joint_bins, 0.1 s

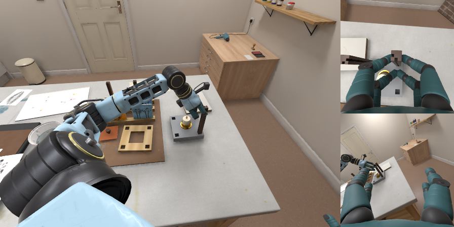R joints -28 25 16 141 80 -46 73, 424 -169 246, 72 68 -16, 57 -70 -43, 112, tips 19 -66 131, 19 66 131, -19 66 131, -19 -66 131. L joints 24 57 -18 103 71 -72 76, 540 302 153, 44 -33 -84, -58 -81 2, 11, tips 19 13 130, 19 -14 130, -19 -5 129, -19 5 128. Torso joints 790. Base. Head 45 45. Camera 110 58 623, 51 50 -70, 70 -71 0

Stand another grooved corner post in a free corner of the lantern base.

128 128 128 128 128 128 128 255 128 128 128 128 128 128 128 128 128 128 128 128 123 130 130 132 127 132 129 0 128 128 128 128 128 128 128 128 128 128 128 128 128 128 128 128 128 128
